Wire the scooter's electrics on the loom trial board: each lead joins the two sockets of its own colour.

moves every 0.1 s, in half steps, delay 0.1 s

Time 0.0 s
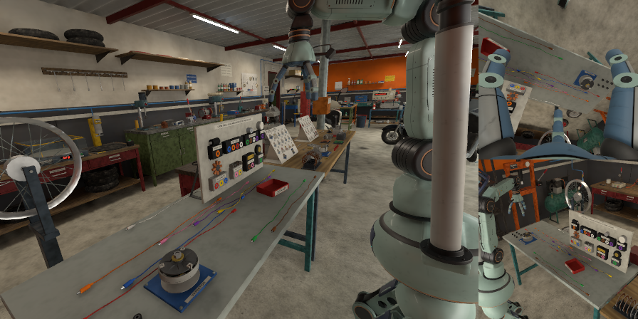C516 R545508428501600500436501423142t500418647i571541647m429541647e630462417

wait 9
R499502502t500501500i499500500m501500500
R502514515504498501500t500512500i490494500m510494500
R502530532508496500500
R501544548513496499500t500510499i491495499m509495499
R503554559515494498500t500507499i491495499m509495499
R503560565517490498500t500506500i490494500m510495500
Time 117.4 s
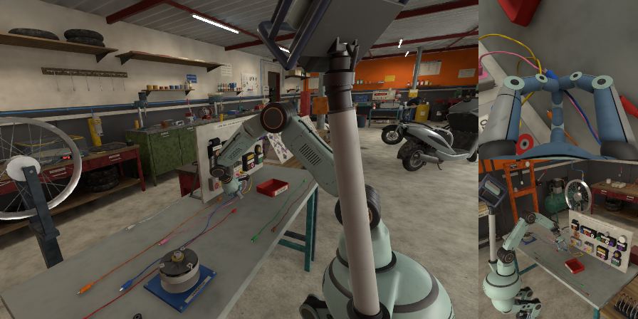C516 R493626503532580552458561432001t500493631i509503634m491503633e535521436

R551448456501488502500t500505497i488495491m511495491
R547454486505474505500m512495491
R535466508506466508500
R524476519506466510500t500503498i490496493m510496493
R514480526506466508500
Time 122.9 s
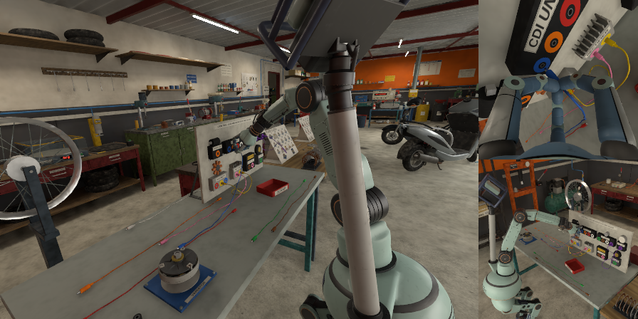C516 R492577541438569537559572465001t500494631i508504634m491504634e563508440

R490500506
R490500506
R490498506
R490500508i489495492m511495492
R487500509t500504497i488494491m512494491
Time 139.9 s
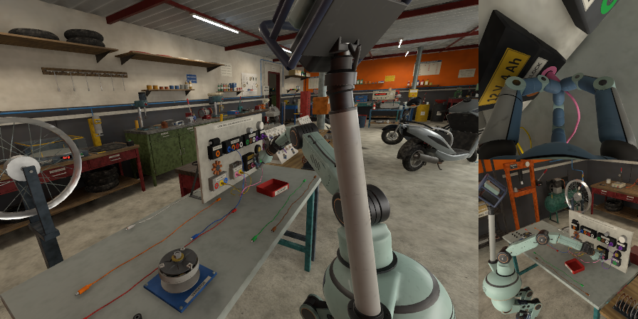C516 R523619597447570548569569476002t500496629i508507633m490507633e568551485

R468506518t500503498i487490491
R497506503500500500500
R498506501t500502499i488489492
Ri487491491
hold
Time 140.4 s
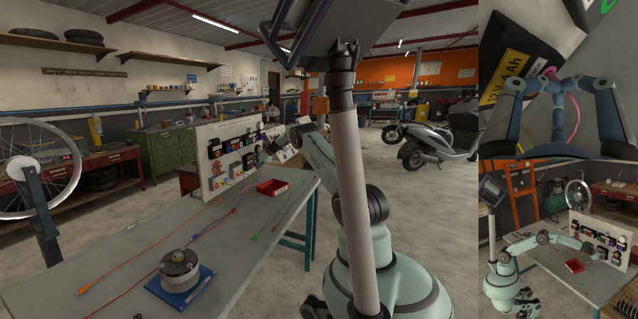C516 R523619597447570547569568476001t500496630i508506633m490506633e568550485

hold
hold
R498504499501500502500
R504504495
R504504495i487492490
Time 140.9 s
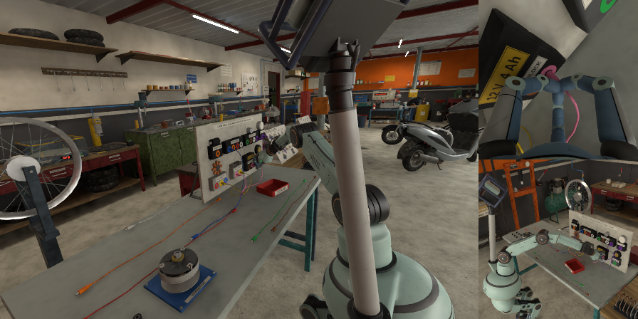C516 R523619596446569548568569476001t500494631i508504634m491504634e568548484

R503502497t500504497i488493491m512494491
Rt500505497i487493490m513494490
Rt500506496m514494489
hold
Ri487493489
hold
R502500501t500502498i492496492m509497492
Rt500494500i501502496m500502496
Rt500488502i508506498m494506498
R505496495t500488503i509507500m492507500
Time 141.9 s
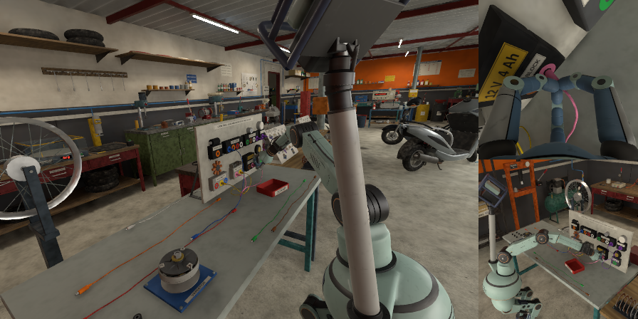C516 R523620596446569548568569476004t500491631i509504632m490504632e568548484

R516494488t500492502
R529492479498500499500t500497500i503502501m497502501
R545484465
R555480449498502501500
R551480427495510503500
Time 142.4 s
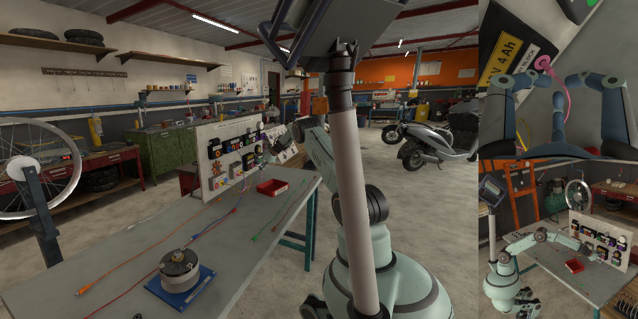C516 R533616588446569548567570475023t500480632i516510632m483510633e572538478

R539484411491516504500
R522488398489524503500
R506494396489528503500t500501500
R487500395489530503500
R475504396489530503500
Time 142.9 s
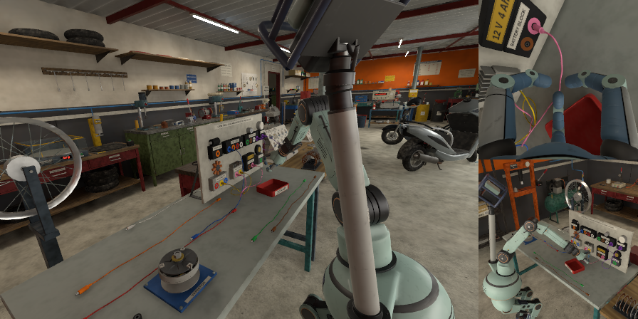C516 R538613564454571553558569458022t500481632i516510632m484510633e570517458

R468508396489528501500
R462508396487526501500
R453508400487524501500
R447510405490522499500
R440512409492520500500
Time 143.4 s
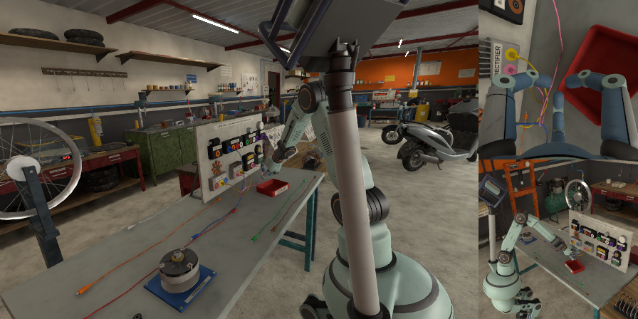C516 R529615537467576556544565438022t500481632i516510632m484510633e565507438

R434512414492516500500
R429512418492514500500
R425512424492514500500
R418512428492512500500
R414510435492512500500
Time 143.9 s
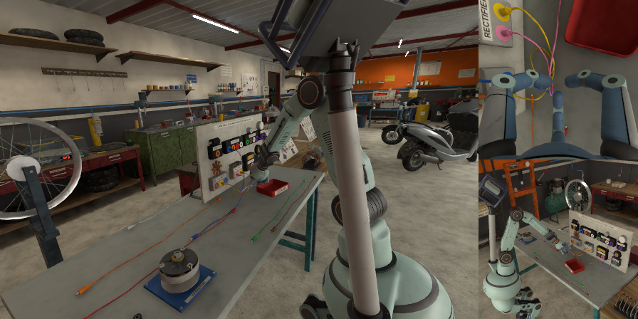C516 R510617514476580556534560428022t500481632i516510632m484510633e561505430

R411510440492512500500
R407510446492512500500
R405510451491512502500
R401510454491512502500
R401512459494514500500
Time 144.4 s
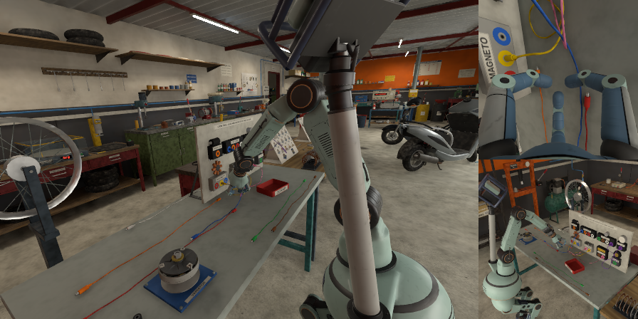C516 R485619499483584552525555420022t500481632i516510632m484510633e549510430

R400514464494514500500
R399518475493514502500
R400524485493514502500
R404530503493510502500
R412534518495506503500
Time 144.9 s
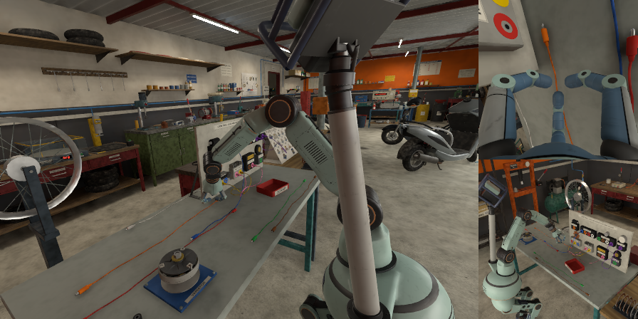C516 R455626492490587548513549414022t500481632i516510632m484510633e529524433

R435530524
R456524523
R479512517
R494504507501500502500
hold
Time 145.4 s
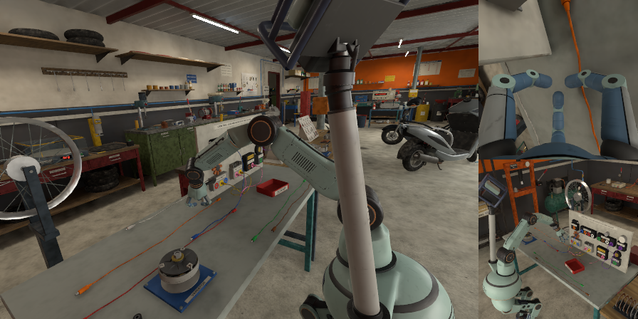C516 R444631496490587548511549413022t500481632i516510632m484510633e521534437

hold
R500508500
R498514499500498500500
R498514499
R499512502
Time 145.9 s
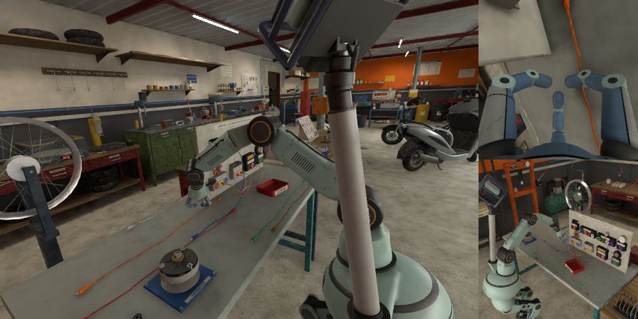C516 R444634496489587548511549414022t500481632i516510632m484510633e521535437

hold
R500502500
hold
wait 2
R500504500
R500510500
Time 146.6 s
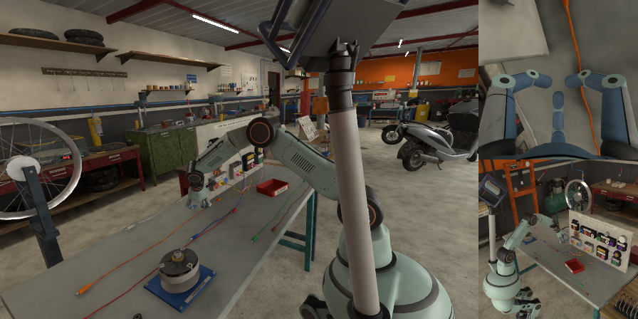C516 R444634496489587548511549414022t500481632i516510632m484510633e520535437

R500512500
R500512500501500502500
R500512500
R500510500500502500500
R500512500
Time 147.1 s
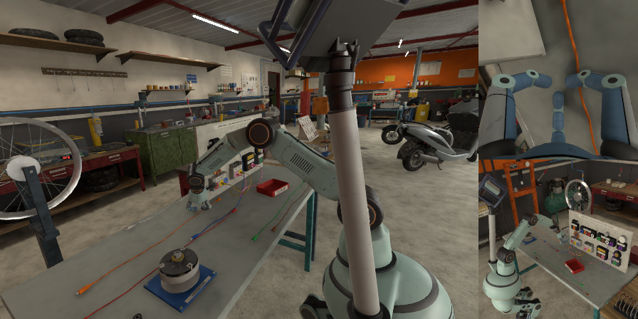C516 R444637496489587548511550414022t500481632i516509632m484510633e520536437

R500498500500500500500
hold
R499500502i501502502
hold
Ri501502501
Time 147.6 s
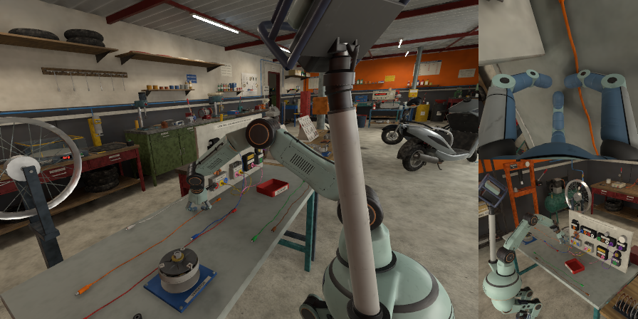C516 R444637496489587548510549414022t500481632i516509632m484510633e520536437

Ri501502501
hold
R500504500
R497504495
R491502487
R485502477i501503502
R483502472
R480502468
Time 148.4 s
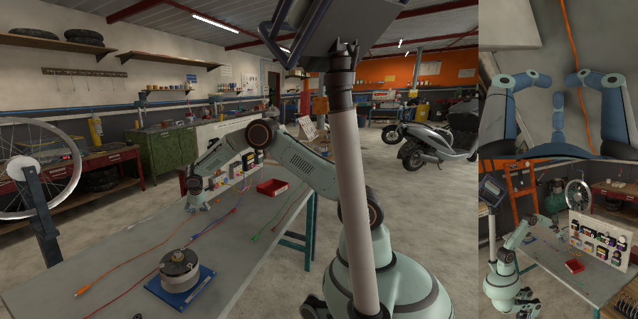C516 R442637492489587548511549414022t500481632i517508633m484510633e518537436

R477502463i500504501
R477502463i499504501
R477504463
R479504463
R478502465i499504500
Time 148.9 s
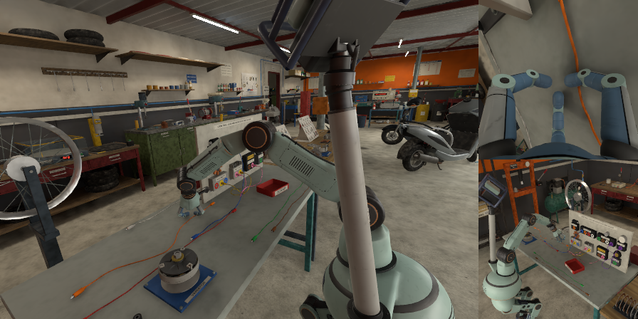C516 R437637482489587548511549414022t500481632i517508633m484510633e516538431

R481502470
R485502473i499504500
R489498480
R494488492i500504501
R498476499
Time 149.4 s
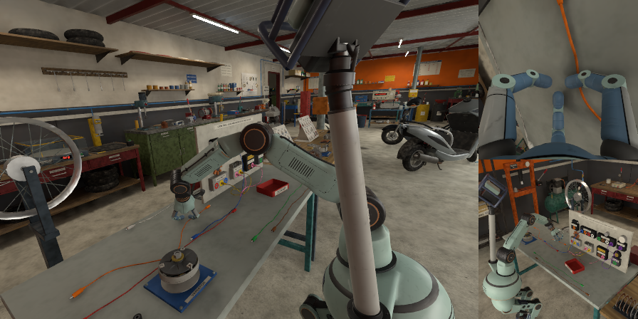C516 R433636477489587549511550414022t500481632i516512633m484510633e514539429

R500462500i501500500
R501464498i501498500
Ri500497500
hold
hold
